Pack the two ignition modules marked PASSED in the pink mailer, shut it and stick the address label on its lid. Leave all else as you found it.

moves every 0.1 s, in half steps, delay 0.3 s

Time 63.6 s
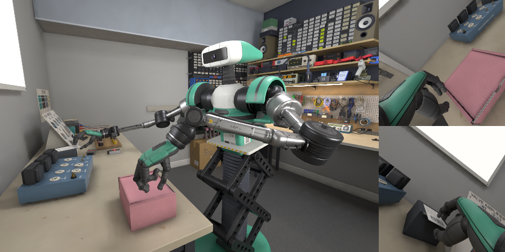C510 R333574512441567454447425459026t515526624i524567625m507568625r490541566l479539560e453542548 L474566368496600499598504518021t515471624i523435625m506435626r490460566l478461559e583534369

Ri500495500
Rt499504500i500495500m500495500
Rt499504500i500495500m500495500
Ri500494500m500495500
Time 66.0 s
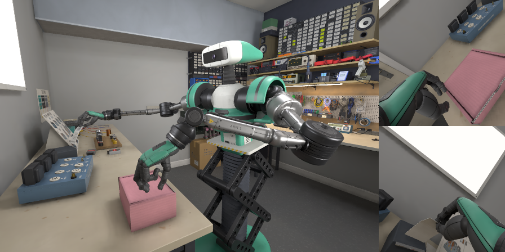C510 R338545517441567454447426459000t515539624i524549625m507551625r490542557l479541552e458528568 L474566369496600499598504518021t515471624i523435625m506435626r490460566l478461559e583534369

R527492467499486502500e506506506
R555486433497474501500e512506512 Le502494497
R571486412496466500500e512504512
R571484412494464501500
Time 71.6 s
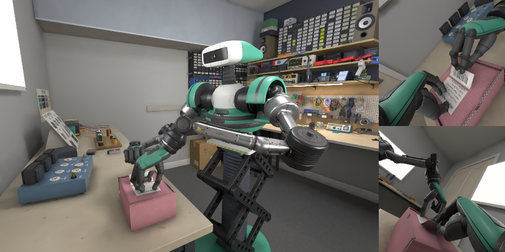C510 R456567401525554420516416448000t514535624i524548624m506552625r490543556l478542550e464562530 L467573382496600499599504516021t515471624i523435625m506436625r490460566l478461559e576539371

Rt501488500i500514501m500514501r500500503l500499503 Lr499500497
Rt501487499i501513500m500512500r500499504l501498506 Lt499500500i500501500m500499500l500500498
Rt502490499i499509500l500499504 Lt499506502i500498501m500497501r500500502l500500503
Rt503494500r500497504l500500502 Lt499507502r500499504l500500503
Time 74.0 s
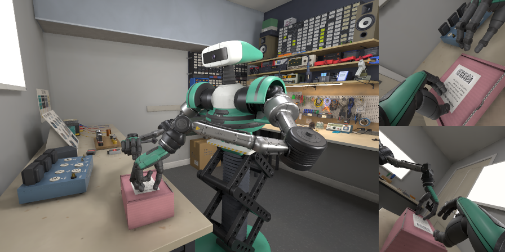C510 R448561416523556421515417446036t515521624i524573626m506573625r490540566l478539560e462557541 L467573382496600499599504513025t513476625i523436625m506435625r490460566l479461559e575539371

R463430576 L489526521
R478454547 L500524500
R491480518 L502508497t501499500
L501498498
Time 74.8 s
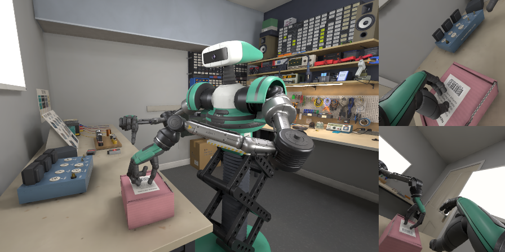C510 R438543438519556420513417445072t515503624i524590626m506590625r490540566l478539560e462543562 L462573391496600499599504510021t515471624i523436625m506435625r490460566l479461559e569541373

L491524523
L501524503
hold
hold
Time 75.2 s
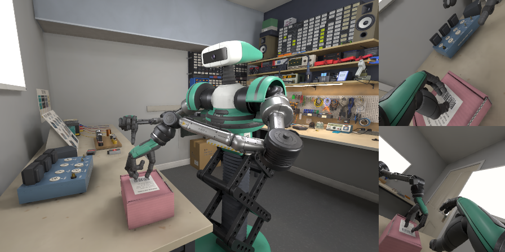C510 R438543438520556420513417445072t515503624i524590626m506590625r490540566l478539560e462543562 L458572400496600499599504510021t515471624i523436625m506435625r490460566l479461559e563541375

hold
Lt500501501
hold
R498500499
R497502498
hold
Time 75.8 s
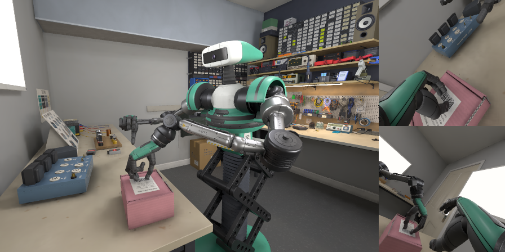C510 R438543438520556420514417445072t515503624i524590626m506590625r490540566l478539560e462543562 L458573400495600499599505510020t515470624i523436625m506436625r490460566l479461559e563542375

hold
Lt500502501
hold
L499506497
L501484494t500502500
L506456487t500504500i500498500m500498500
L517432466t500508500i500492500m500492500
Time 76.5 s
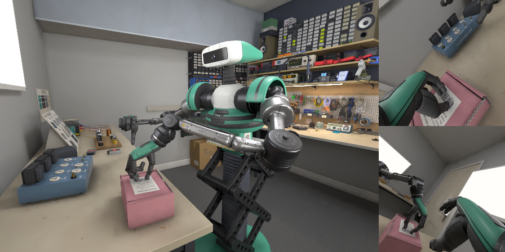C510 R438543438520556420514417445072t515503624i524590626m506590625r490540566l478539560e462544562 L458573400496600500599505510020t515470625i523436625m506436625r490460566l479461559e563542375

L528428444t500512500i500487500m500487500
L536432426t500515499i500484500m500484500
L541436419t500517499i500483500m500483500
L543438416t500513500i500487500m500487500
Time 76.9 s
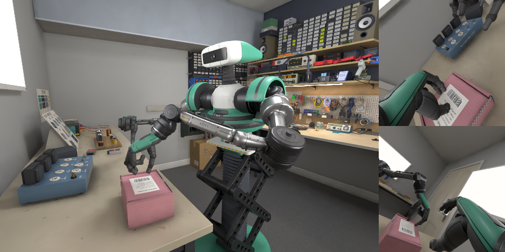C510 R438543438520556420513417445072t515503624i524590626m506590625r490540566l478539560e462544562 L459564395496600499599504510032t515477625i523430625m506430625r490460566l479461559e563539374

L541440415t500508500
L540440416e536464484
L538442423
L526462450
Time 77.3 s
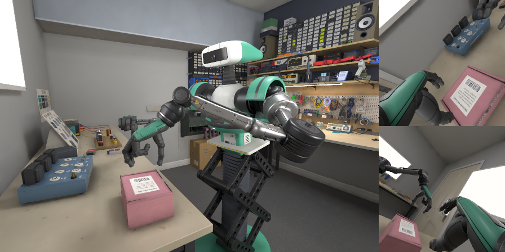C510 R438543438520556420513417445072t515503624i524590626m506590625r490540566l478539560e462544562 L467551379495600499599505510070t515495624i523411625m506411626r490460566l479461559e571533369

L510486480
hold
hold
hold
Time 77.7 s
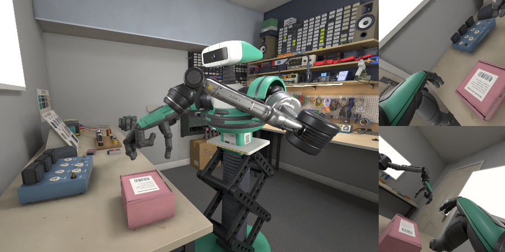C510 R438543438520556420514417445072t515503624i524590626m506590625r490540566l478539560e462543562 L474542366496600499599504510073t515497624i523409625m506410626r490460566l479461559e577527367

hold
hold
hold
hold
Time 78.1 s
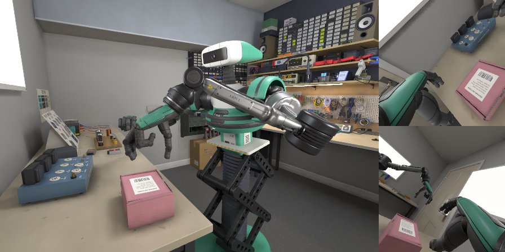C510 R438543438520556420513417445072t515503624i524590626m506590625r490540566l478539560e462543562 L473542366496600499599504510073t515497624i523409625m506410626r490460566l479461559e577527367

hold
hold
hold
hold
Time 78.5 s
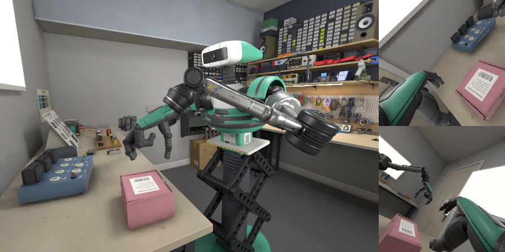C510 R438543438520556420513417445072t515503624i524590626m506590625r490540566l478539560e462543562 L473542366496600499599504510073t515497624i523409625m506410626r490460566l479461559e577527367

hold
hold
hold
hold
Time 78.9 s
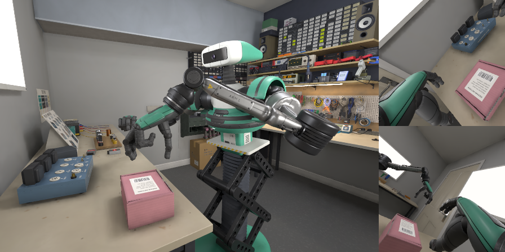C510 R438543438520556420513417445072t515503624i524590626m506590625r490540566l478539560e462543562 L473542366496600499599504510073t515497624i523409625m506410626r490460566l479461559e577527367

done
